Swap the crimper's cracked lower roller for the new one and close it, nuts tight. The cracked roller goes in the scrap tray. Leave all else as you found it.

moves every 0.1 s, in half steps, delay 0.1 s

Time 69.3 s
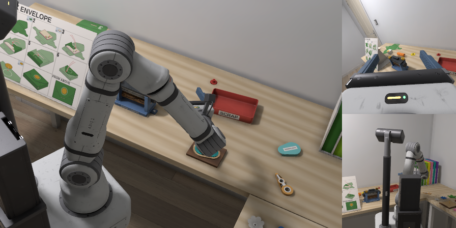C545 R519731512467507594593522531110e475660457

hold
hold
R502498498
hold
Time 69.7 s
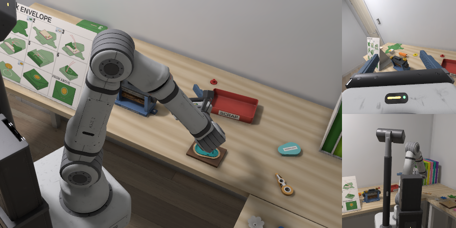C545 R518732514464507593592522533110e475660459

R500500498
hold
R500500500
hold
hold
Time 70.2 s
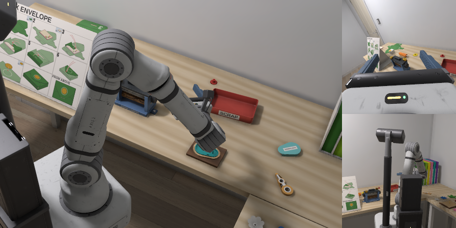C545 R518732514464507593592522533110e475660459

R490504522496500499460 B500500500
R480510548487500496460
R473520574470500489460
R465526577452500484460
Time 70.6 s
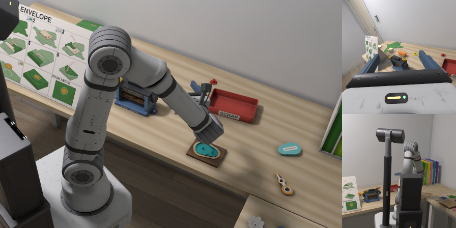C545 R516733522464514592592522532100e473659461

R466530571440500480460
R473532566435502479460
R477530555435502477460
R478528549435502477466
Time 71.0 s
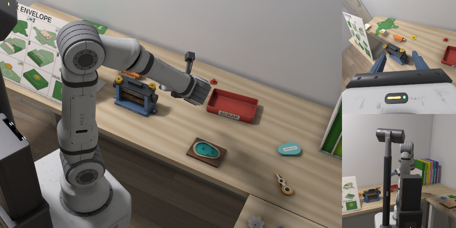C545 R509740535469555578595521523064e457657461

R482528546437502477500
R484526546437502477500
R482528546437504477500
R480530548437504475500
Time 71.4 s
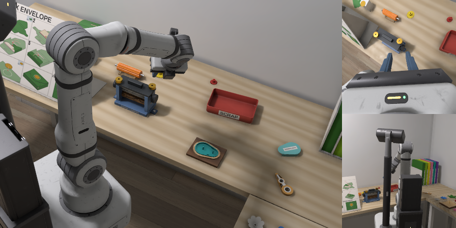C545 R505745545482588545598513514035e452657461

R477536555439504476500
R476542559445504479500
R480548548463502484500
R488546533478500492500
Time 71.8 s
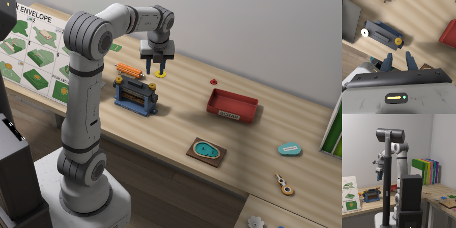C545 R500753556498600506600502509035e459659475

R494528513
hold
hold
hold
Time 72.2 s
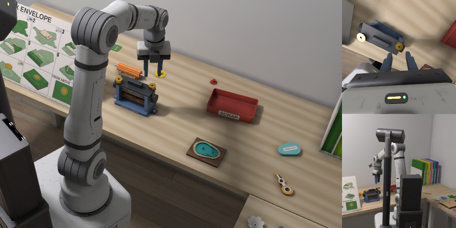C545 R499758559500600500600500509035e462661484

R500520502
R501540504
R501560506500502500500
R501566506
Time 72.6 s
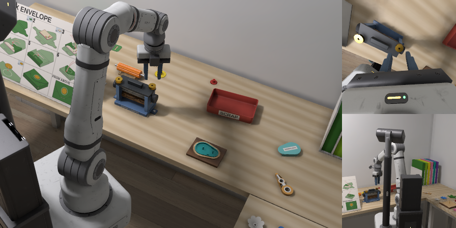C545 R499763560500600500600500509035e463661485

R501558504
R500542500
R500520500
hold
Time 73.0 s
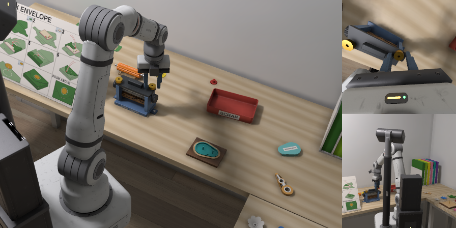C545 R499774560500600500600500508035e465663491

R500500500
hold
R500500500500500498478
hold
R498498500500500500500
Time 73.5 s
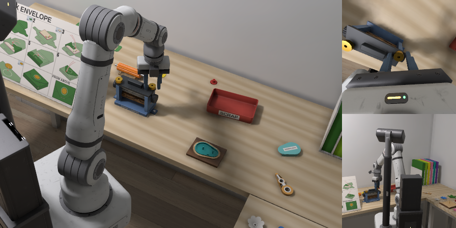C545 R499775561501600500600499508032e466664492

hold
hold
hold
R500498500500492500500
R500498500500454500500
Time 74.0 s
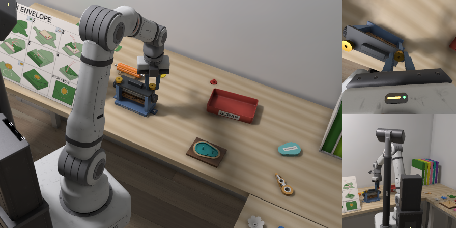C545 R499775561500600500600500508025e466664492

R500498500500414500500
R500498500500392500500
R500498500500390500500
R498498500500388500500
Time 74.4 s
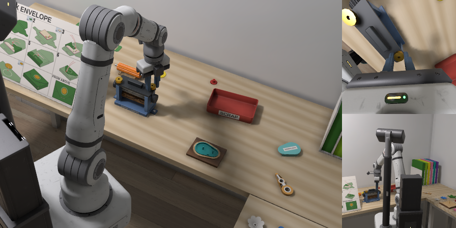C545 R499775561500600500577500563025e466664492

R498498500500388500500
R498498500500388500500
R498498500500388500500
R498498500500388500500
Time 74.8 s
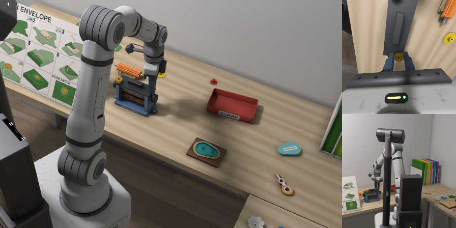C545 R499775561500600500509500600025e466664492

R498498500500388500500
R498498498500388500500
R498498498500386500500
R498498498500386500500
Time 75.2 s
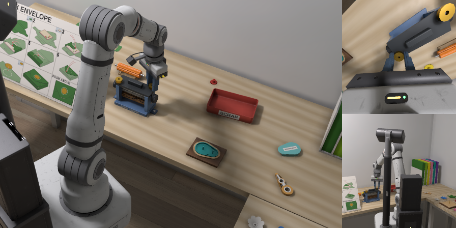C545 R499775561500600500435500576025e466664492

R498498498500388500500
R500498498500388500500
R498498498500388500500
R498498498500388500500
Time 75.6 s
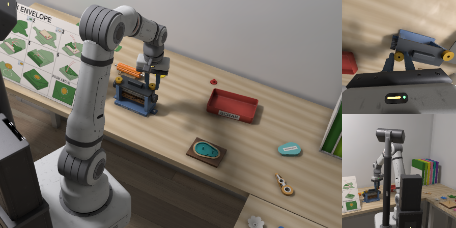C545 R499775561500600500400500506025e466664492

R498498498500388500500
R500498498500388500500
R500498498500388500500
R500498498500388500500
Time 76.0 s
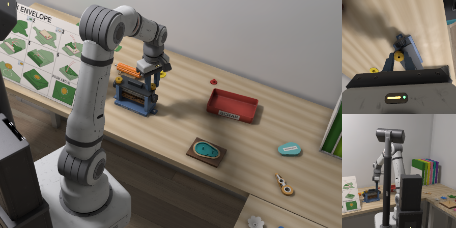C545 R499774561500600500426500433025e466664492

R500498498500388500500
R500498500502388500500
R500498500502388500500
R500498500502388500500
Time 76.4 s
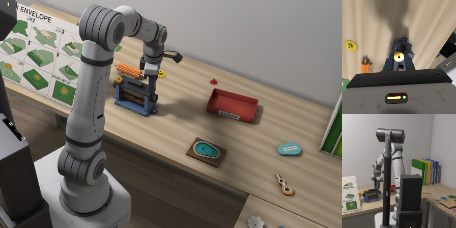C545 R499774561500600500497500400025e466664492

R500498500500394500500
R500498500500432500500
R500498500500472500500
hold
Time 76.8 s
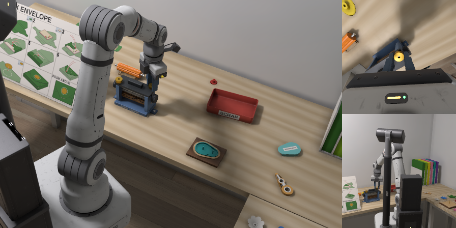C545 R499774561500600500554500416025e466664492

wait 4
R500496500
hold
hold
R500496500502500500510
hold
hold
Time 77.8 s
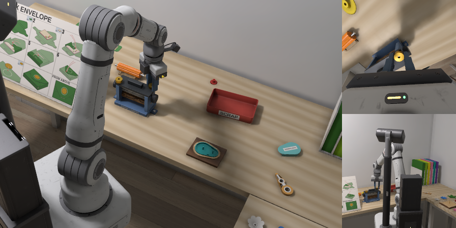C545 R499774561500600500555500416028e466664491

hold
R500500500498524500500
R500500500498566500500
R500500500500600500500
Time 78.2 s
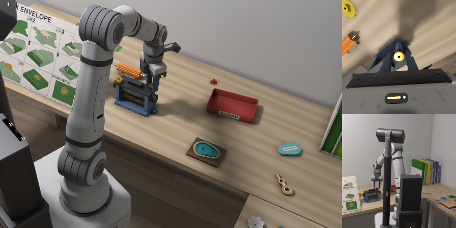C545 R499774561500600500544500410035e465664491

R500500500500610500500
R500500498500612500500
R500500500500612500500
R500500500500612500500
